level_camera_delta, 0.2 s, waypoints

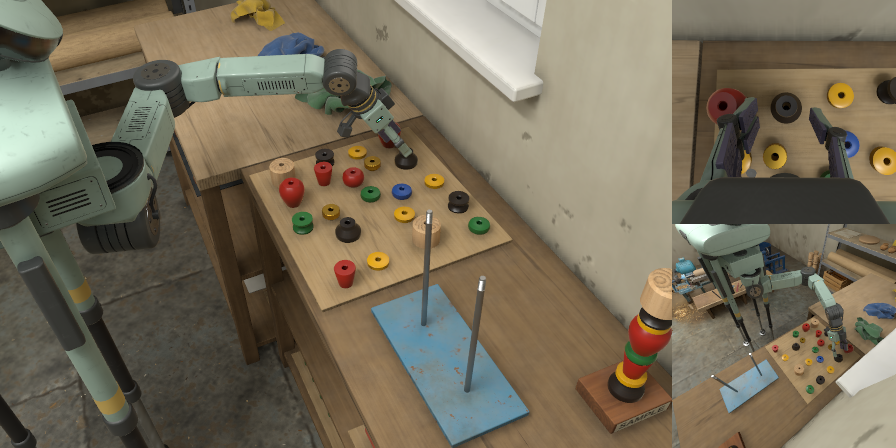R 88 877 1207, 48 85 20, 38 0 -92, 66. Base. Camera 953, -4 68 73, 100 6 0

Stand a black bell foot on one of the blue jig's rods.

R521536505500500501500 B500500500
